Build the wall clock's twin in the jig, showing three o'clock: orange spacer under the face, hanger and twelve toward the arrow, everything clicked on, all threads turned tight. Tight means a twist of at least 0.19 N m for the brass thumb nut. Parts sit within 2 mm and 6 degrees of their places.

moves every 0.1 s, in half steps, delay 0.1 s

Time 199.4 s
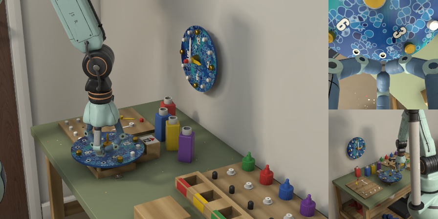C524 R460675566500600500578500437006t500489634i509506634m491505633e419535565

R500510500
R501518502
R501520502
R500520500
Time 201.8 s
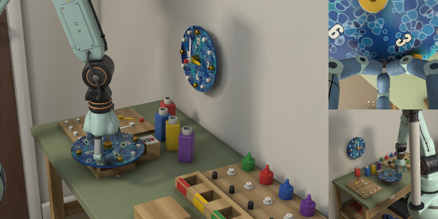C524 R460681567501600500578500437007t500490632i509508633m490506632e424539566

R501494497
Rt500523478i472482465m529484468
Rt500520482i474484471m525486474
Rt500518484i476485475m523487477
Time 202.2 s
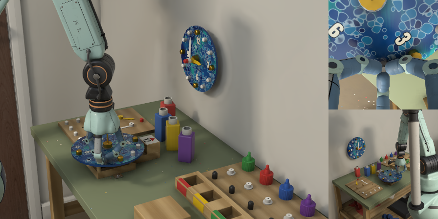C524 R461680566500600500578500437006t500489634i509507634m490505633e424539566

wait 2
R500502500
R497506499t500514488i481488482m519490484
Rt500505496i493495495m507496495
Rt500499500i501500500m499500500
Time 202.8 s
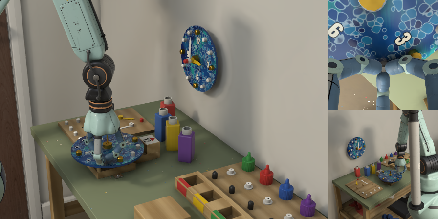C524 R460681566500600500578500437006t500489633i509507634m490505633e424539566

Rt500497500i503502500m497502500
Rt500494500i505503500m495503500
Rt500492500i509504500m493504500
Ri506502499m495503500
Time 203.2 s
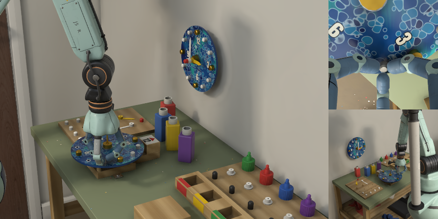C524 R460681566500600500578500437014t500485633i512509634m487507633e424539566

Rt500497499i503501499
Ri500500499m499501500
hold
R500498500
R500484500
R500470500t500501500i500499500
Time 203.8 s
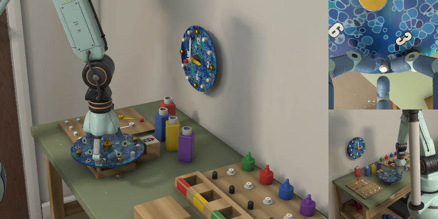C524 R460681566500600500578500437023t500480632i517510633m483510633e424539566

R501460502
R498458505
R491464526
R483474547
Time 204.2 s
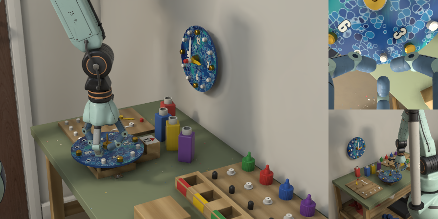C524 R460673567500600500578500437022t500481632i517509633m483510633e417534565

R476482571
R468486589
R466490598
R463494601
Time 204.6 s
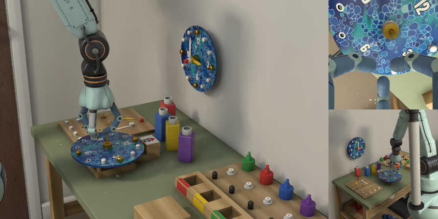C524 R456668581500600500578500437022t500481632i517509633m483510633e411532570

R464498603
R463502606
R464504603
R464506603
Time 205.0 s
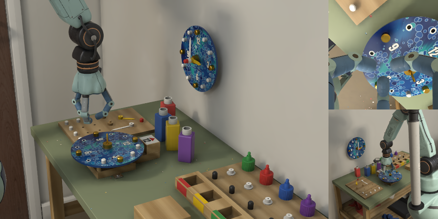C524 R448667603500600499578499437022t500481632i517509633m483510633e408532578

R464510603
R464514603
R464518603
R464520603
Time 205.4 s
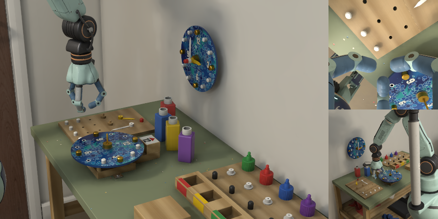C524 R441669625500600499578499437022t500481632i517509633m483510633e408535588

R467528599
R469534591
R475542569
R483548547503500501500
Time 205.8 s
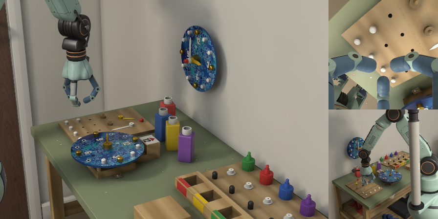C524 R434675646500600499578499437022t500481632i517509633m483510633e408543602

R492546523
R498536508
R500520500
hold
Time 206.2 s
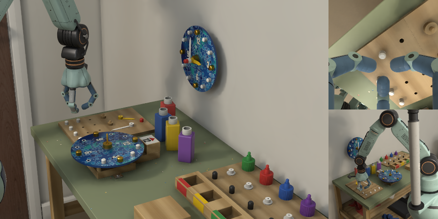C524 R432684653500600499578500437022t500481632i517509633m483510633e410549610

hold
hold
R499508498
R499518498
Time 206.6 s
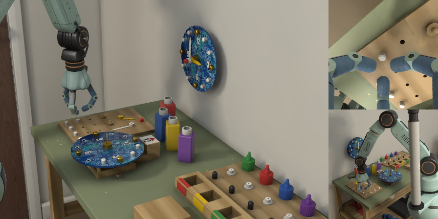C524 R432685653500600500578500437022t500481632i517509633m483510633e410550610

R497526499
R498528501
R500524500
R500518500
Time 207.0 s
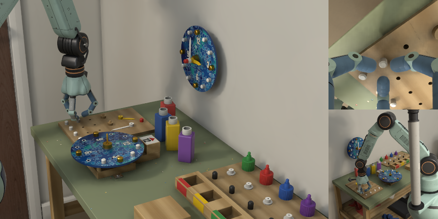C524 R431691653500600500578500437022t500481632i517509633m483510633e412553613

R500510500
hold
hold
Rt500505500i496498500m504497500
hold
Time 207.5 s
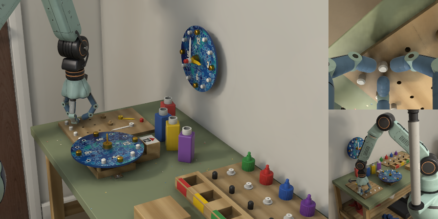C524 R431693653500600500578500437022t500481632i517509633m483510633e412554614

Rt500504500i496498500m505497500
Rt500504500i496498500m505498500
Rt500504500i496498500m505498500
Rt500504500i496498500m505497500
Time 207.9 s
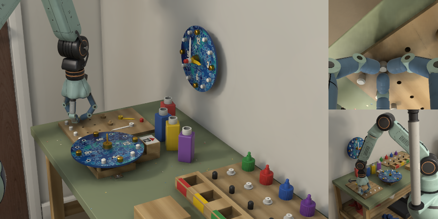C524 R431693653500600500578500437012t500486632i513507633m488507633e412554614

Rt500504500i495497500m505497500
Rt500502499i497498498m503498498
R500500500t500503497i495497495m505497495
R500492500
